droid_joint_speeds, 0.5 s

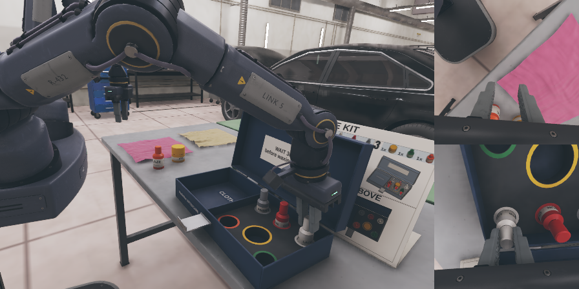R joints 34 57 23 61 -40 51 -13, 620 -423 79, 21 3 -98, -14 99 0, 18. L joints -39 11 -49 135 -19 36 -30, 296 253 171, 0 0 -100, 60 80 0, 32. Torso joints 571. Base. Camera 247 -770 403, 38 87 -32, 92 -39 4

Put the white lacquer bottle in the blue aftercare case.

[0.00, 0.01, 0.00, -0.01, 0.00, 0.00, 0.00, 0.71, 0.00, 0.00, 0.00, 0.00, 0.00, 0.00, 0.00, 0.71, 0.000, 0.000, 0.000, 0.000]
